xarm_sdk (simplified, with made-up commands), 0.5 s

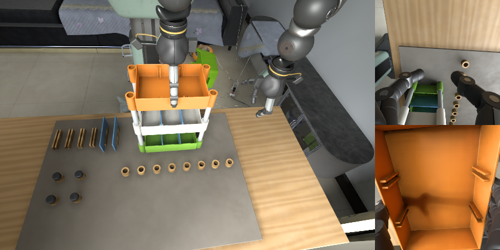R 368 49 1078, -1 0 -100, -100 0 1, 126, tips 0 -79 142, 23 76 145, 0 76 145, -23 76 145. L 401 337 987, 0 0 -100, 100 -1 0, 38, tips 0 29 145, 23 -103 129, 0 -27 147, -23 -102 129. Base. Camera 778 10 1458, -55 14 -82, 12 99 9
right.set_servo_cartesian([367.8, 48.6, 1077.8, 179.7, -0.2, -89.9])
right.set_gripper_position(850)
right.move_thumb(0.0, -79.3, 142.5)
right.move_index(23.0, 76.4, 144.8)
right.move_middle(0.0, 76.4, 144.6)
right.move_ring(-23.0, 76.3, 144.7)
left.set_servo_cartesian([400.6, 337.4, 986.5, -180.0, 0.0, 89.4])
left.set_gripper_position(258)
left.move_thumb(0.0, 29.1, 145.1)
left.move_index(23.0, -103.1, 128.6)
left.move_middle(0.0, -26.9, 147.0)
left.move_ring(-23.0, -102.3, 129.1)
base.move(0.0, 0.0, 0.0)

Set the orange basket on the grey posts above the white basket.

right.set_servo_cartesian([367.6, 49.0, 1078.3, 179.7, -0.2, -89.8])
right.move_thumb(0.0, -80.5, 142.4)
right.move_index(23.0, 78.0, 144.1)
right.move_middle(0.0, 77.6, 143.9)
right.move_ring(-23.0, 77.5, 144.1)
left.set_servo_cartesian([400.4, 337.4, 986.6, -180.0, 0.0, 89.4])
left.set_gripper_position(256)
left.move_thumb(0.0, 29.0, 145.2)
left.move_index(23.0, -102.4, 129.0)
left.move_middle(0.0, -27.0, 147.0)
left.move_ring(-23.0, -102.1, 129.4)
